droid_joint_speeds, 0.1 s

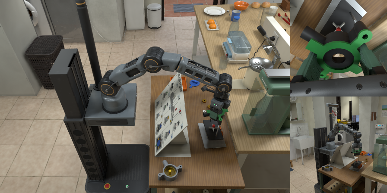R joints 16 45 64 0 70 -158, 618 -156 1081, 1 0 -100, 61 79 0, 71. Torso joints 585. Base. Camera 301 -969 1964, -4 72 -69, 100 2 -4

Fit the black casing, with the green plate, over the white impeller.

[0.00, 0.03, 0.01, 0.00, -0.04, 0.00, 0.35, 0.000, 0.000, 0.000, 0.00]
